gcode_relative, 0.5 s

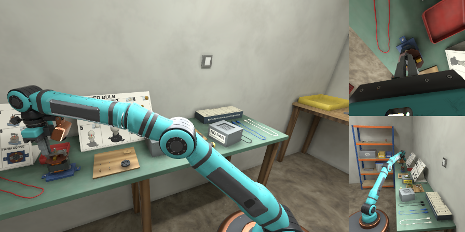R 817 633 122, 0 0 -100, 81 -59 0, 7. Camera 63 644 521, 66 -65 -39, -69 -72 2

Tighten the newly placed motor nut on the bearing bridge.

G91 G1 X-0.3 Y0.3 Z0.0 A-0.1 B0.0 C-0.1 S0.0
